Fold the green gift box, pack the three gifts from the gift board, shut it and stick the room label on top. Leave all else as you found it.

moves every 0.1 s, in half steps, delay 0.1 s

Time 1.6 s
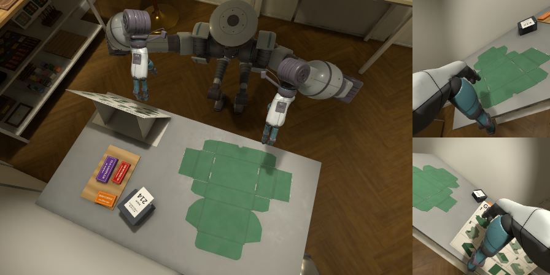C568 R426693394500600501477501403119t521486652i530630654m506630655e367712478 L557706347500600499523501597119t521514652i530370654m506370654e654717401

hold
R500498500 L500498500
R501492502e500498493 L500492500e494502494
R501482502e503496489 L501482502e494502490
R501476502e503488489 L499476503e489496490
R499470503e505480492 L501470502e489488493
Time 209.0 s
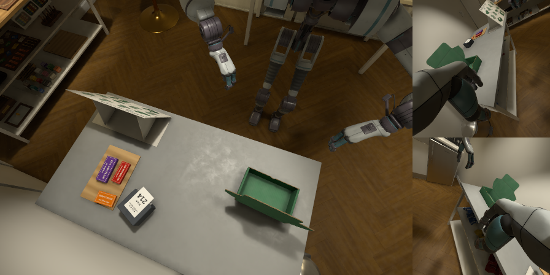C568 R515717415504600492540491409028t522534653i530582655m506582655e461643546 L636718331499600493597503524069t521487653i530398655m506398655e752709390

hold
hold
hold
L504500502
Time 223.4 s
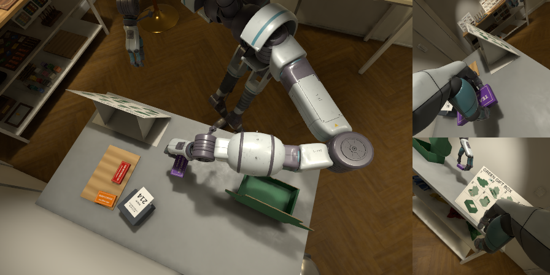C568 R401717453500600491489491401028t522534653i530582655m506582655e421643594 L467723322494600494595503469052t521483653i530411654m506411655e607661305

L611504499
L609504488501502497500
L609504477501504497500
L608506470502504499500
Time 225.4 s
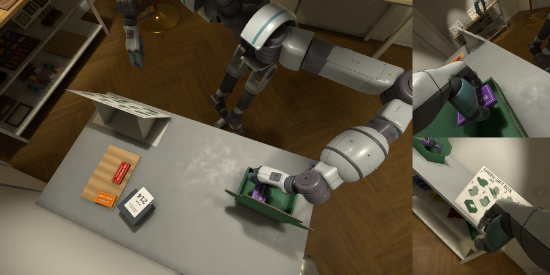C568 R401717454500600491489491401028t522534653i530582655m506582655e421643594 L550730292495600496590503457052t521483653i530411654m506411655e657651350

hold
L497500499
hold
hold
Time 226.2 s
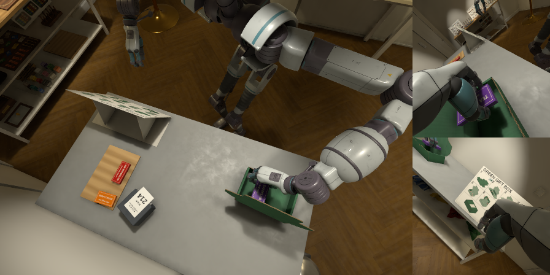C568 R401717454500600491489491401028t522534653i530582655m506582655e421643594 L550731292495600495590502457051t521483653i530411654m506412654e657651349

L501594483
L501598490e481518472
L501580497e485516479
L501556502
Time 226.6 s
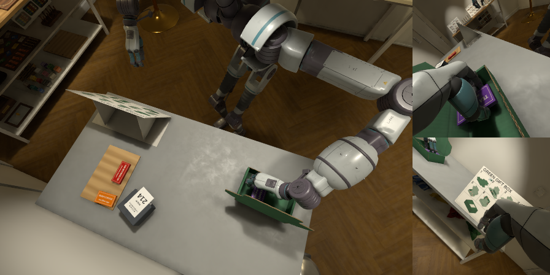C568 R401717453500600492489492401028t522534653i530582655m506582655e421643594 L550751289495600496590503457051t521483653i530411654m506412654e653654343

L501530502t500489499i500506499m500504499
L501514502t499500500i500501500m500501500
Lt500501500i500499500m500499500
hold
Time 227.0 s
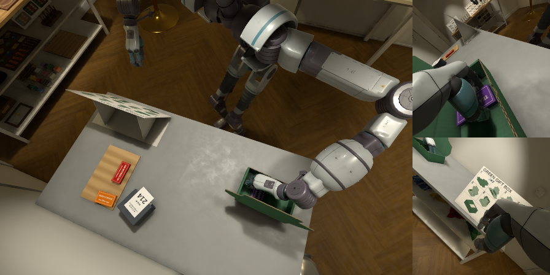C568 R401717453500600491489491401028t522534653i530582655m506582655e421643594 L550755289495600496590502457055t521486653i530410655m506410655e652654342

Lt501500500i500499500m500499500
Li500499500m500499500
Lt500504500i500495500m500495500
Lt500507500i500487500m500488500
Li500490500m500488500
Lt500502500
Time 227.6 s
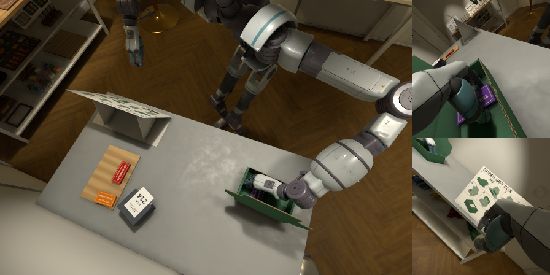C568 R401717453500600491489491401028t522534653i530582655m506582655e421643594 L550755289495600495590502457072t521492653i530398655m506399655e652654342

Lt500498500m500496499
Lt500497500
Lt500495500m500500499
Lt500495500i500503500m500502500
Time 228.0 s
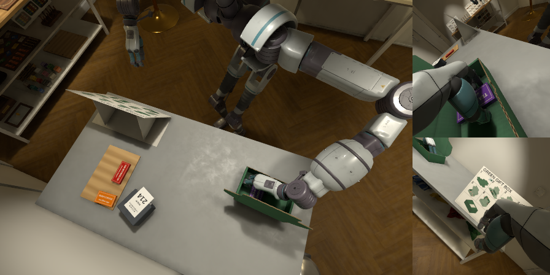C568 R401717453500600491489491401028t522534653i530582655m506582655e421643594 L550755289495600495590502457072t521489653i530397655m506396654e652654342

Lt500491500i500505500m500504500
Lt500490500i500507500m500504500
Lt500502500i500497500m500499501
L500476500
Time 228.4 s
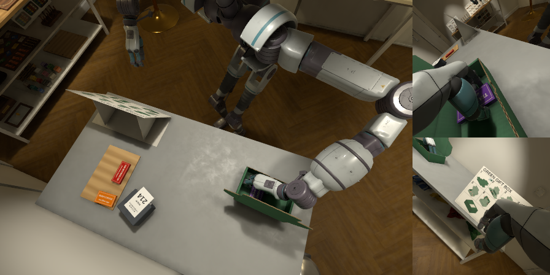C568 R401717453500600491489491401028t522534653i530582655m506582655e421643594 L550755289495600495590502457060t521481653i530402655m506399654e652654342

L498432501t500507500m500498500
L493398504t500503500
L485390509t500501500e516494523
L463408520502498499500t500499500
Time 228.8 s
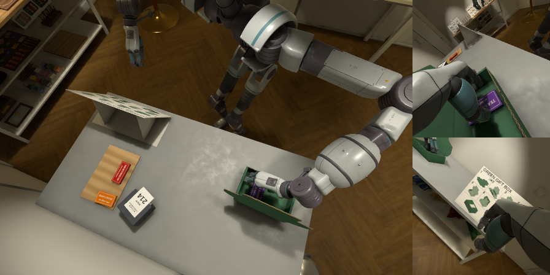C568 R401717454500600491489491401028t522534653i530582655m506582655e421643594 L549736290495600495590502457070t521488653i530397655m506398654e655652347

L434434534502494499500
L413462545503490501500t500496500i500503500m500503500
L401480549501490502500t500495500m500501500
L400490550500492500500t500499500i500501500m500501500e470506457
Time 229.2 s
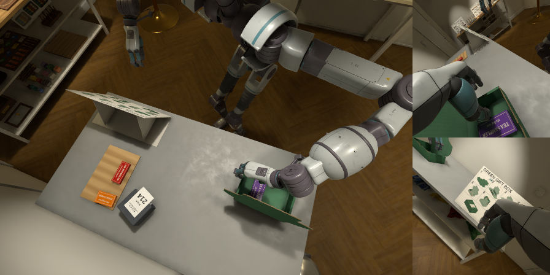C568 R401717453500600492489492401028t522534653i530582655m506582655e421643594 L532727299496600496593502462064t521484653i530400655m506399654e652650343

L399494549500494500500t500499500i500501500m500501500e459512447
L397498545499496503500t500493500i500505500m500503500
L396500544499496503500t500499500i500501500m500501500
L396500544499496503500t500501500
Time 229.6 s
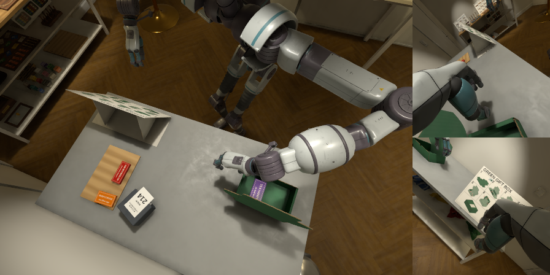C568 R401717453500600492489492401028t522534653i530582655m506582655e421643594 L511726309496600495594502466058t522480653i530403655m506401654e642653331

L396500544501496502500
L395500542
L395500542499496503500
L393500536499496503500
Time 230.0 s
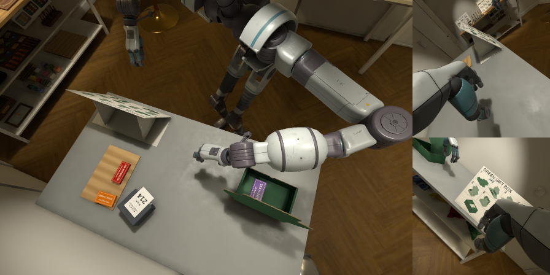C568 R401717453500600492489492401028t522534653i530582655m506582655e421643594 L489726318496600495595502469062t521483653i530401655m506400654e626657316

L392500525
L387502509e393522438
L388502495
L389500482
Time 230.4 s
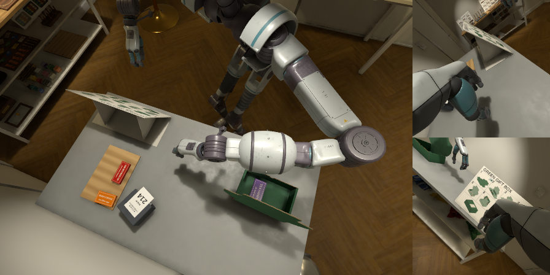C568 R401717453500600492489492401028t522534653i530582655m506582655e421643594 L465726321496600495595502470062t521483653i530401655m506400654e604662303

L391502474
L391500470498502501500e393512466
L393500468e392506471
L391500470498502501500
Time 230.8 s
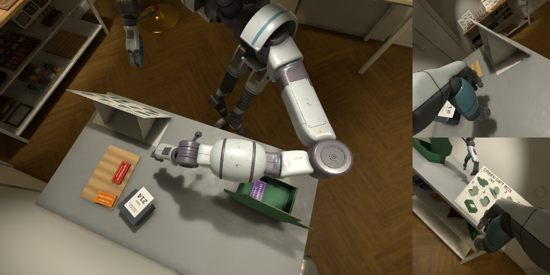C568 R401717453500600492489492401028t522534653i530582655m506582655e421643594 L442725315496600496595502469062t521483653i530401655m506400654e581665296

L391504470
L392504471499502503500
L391508477e396510494
L391516486495502503500e392508499
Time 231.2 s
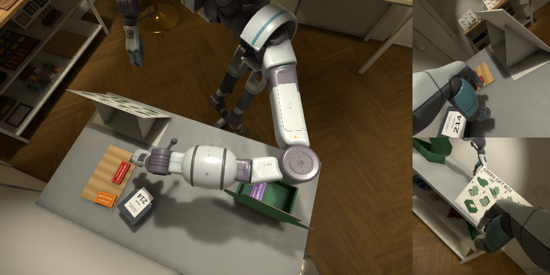C568 R401717453500600492489492401028t522534653i530582655m506582655e421643594 L419726310496600496595503467062t521483653i530401655m506400654e558668293

L390522496489504504500e395512504
L394530505485504506500e400514508
L396534513484504507500
L397538515481504507500
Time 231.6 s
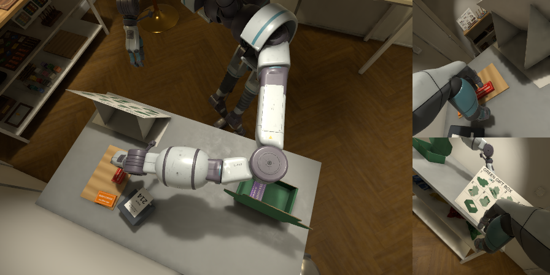C568 R401717453500600492489492401028t522534653i530582655m506582655e421643594 L396732311493599488593502465062t521483653i530401655m506400654e536670295

L398540517481504507500
L419532513487504505500
L459516506493502504500
hold
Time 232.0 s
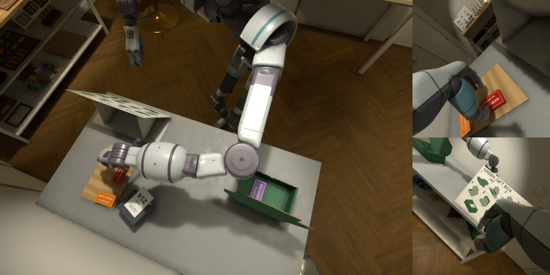C568 R401717454500600492489492401028t522534653i530582655m506582655e421643594 L379738313490598480593502462062t521483653i530401655m506400654e520674299

hold
hold
hold
hold
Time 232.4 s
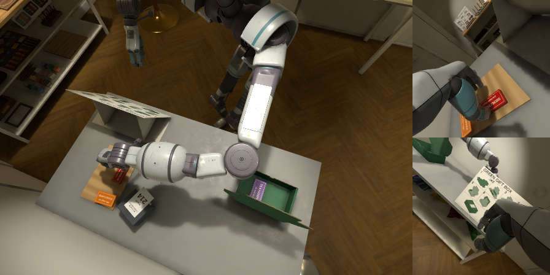C568 R401717453500600491489491401028t522534653i530582655m506582655e421643594 L380738313489597480593502462062t521483653i530401655m506400654e521674299

L498502501
hold
L500500500
hold
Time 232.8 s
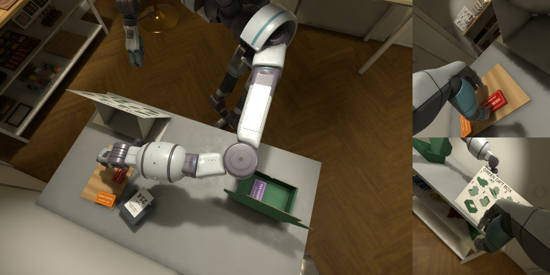C568 R401717453500600491489491401028t522534653i530582655m506582655e421643594 L380738313489597480593502462062t521483653i530401655m506400654e521674299

hold
L499522498511500496500e493506504
L498542497523500491500
L499554494523500491500
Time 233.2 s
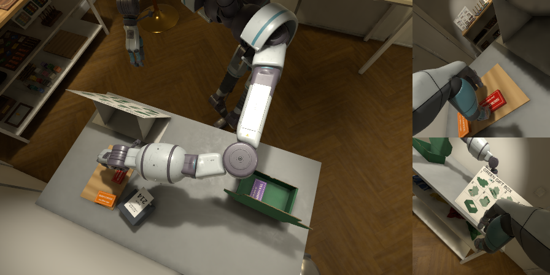C568 R401717454500600491489491401028t522534653i530582655m506582655e421643594 L380742313492599487593502462062t521483653i530401655m506400654e519676300

L498554497518500494500
L501550497510500497500
L501544502
L501526502
